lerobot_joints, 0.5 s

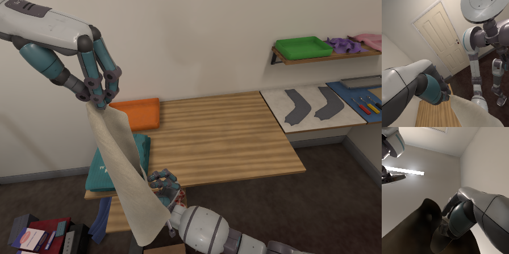R joints 37 -1 -36 74 14 92 59, 575 82 1122, -5 53 84, 5 -84 54, 25, tips 22 33 153, 30 78 155, 6 80 155. L joints 103 33 -41 90 128 -105 -38, 574 97 1464, -7 -16 -99, 42 89 -17, 0, tips 17 -48 154, 30 -56 153, 11 -62 154. Torso joints 524. Base. Camera 249 92 1660, 63 -32 -71, -51 -86 -6
{"right_j1.pos": 36.8, "right_j2.pos": -1.1, "right_j3.pos": -35.6, "right_j4.pos": 74.1, "right_j5.pos": 14.3, "right_j6.pos": 91.6, "right_j7.pos": 59.4, "right_grip.pos": 21, "right_thumb_x.pos": 21.8, "right_thumb_y.pos": 33.5, "right_thumb_z.pos": 153.4, "right_index_x.pos": 29.9, "right_index_y.pos": 78.3, "right_index_z.pos": 155.2, "right_middle_x.pos": 6.1, "right_middle_y.pos": 80.1, "right_middle_z.pos": 155.0, "left_j1.pos": 103.2, "left_j2.pos": 32.7, "left_j3.pos": -41.0, "left_j4.pos": 90.1, "left_j5.pos": 127.6, "left_j6.pos": -105.1, "left_j7.pos": -38.1, "left_grip.pos": 0, "left_thumb_x.pos": 17.0, "left_thumb_y.pos": -48.0, "left_thumb_z.pos": 153.7, "left_index_x.pos": 29.7, "left_index_y.pos": -56.0, "left_index_z.pos": 152.6, "left_middle_x.pos": 10.9, "left_middle_y.pos": -62.2, "left_middle_z.pos": 154.3, "t1.pos": 524.2, "forward.pos": 0.0, "left.pos": 0.0, "turn_left.pos": 0.0}

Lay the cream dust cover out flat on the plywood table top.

{"right_j1.pos": 36.8, "right_j2.pos": -1.1, "right_j3.pos": -35.6, "right_j4.pos": 74.1, "right_j5.pos": 14.3, "right_j6.pos": 91.6, "right_j7.pos": 59.4, "right_grip.pos": 4, "right_thumb_x.pos": 21.3, "right_thumb_y.pos": 42.4, "right_thumb_z.pos": 153.0, "right_index_x.pos": 29.9, "right_index_y.pos": 63.9, "right_index_z.pos": 154.4, "right_middle_x.pos": 6.1, "right_middle_y.pos": 68.5, "right_middle_z.pos": 154.1, "left_j1.pos": 103.3, "left_j2.pos": 32.7, "left_j3.pos": -41.0, "left_j4.pos": 90.0, "left_j5.pos": 127.6, "left_j6.pos": -105.1, "left_j7.pos": -38.1, "left_grip.pos": 0, "left_thumb_x.pos": 26.2, "left_thumb_y.pos": -89.2, "left_thumb_z.pos": 134.1, "left_index_x.pos": 28.0, "left_index_y.pos": -35.2, "left_index_z.pos": 141.6, "left_middle_x.pos": 7.1, "left_middle_y.pos": -48.2, "left_middle_z.pos": 146.7, "t1.pos": 524.2, "forward.pos": 0.0, "left.pos": 0.0, "turn_left.pos": 0.0}
